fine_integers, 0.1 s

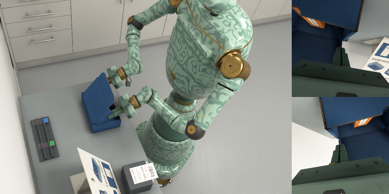R 494 -123 109, 88 -5 -47, 6 100 1, 2. L 505 68 112, 89 -4 -46, 4 100 -1, 2. Base. Camera 886 836 1435, -36 -49 -80, -90 42 15
49399,-12307,10916,680,20549,-335,233,50472,6772,11236,313,20519,-395,232,0,0,0

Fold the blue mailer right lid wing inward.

49341,-12073,10808,583,20585,-172,0,50529,6598,11159,421,20543,-418,0,-2,1,-5
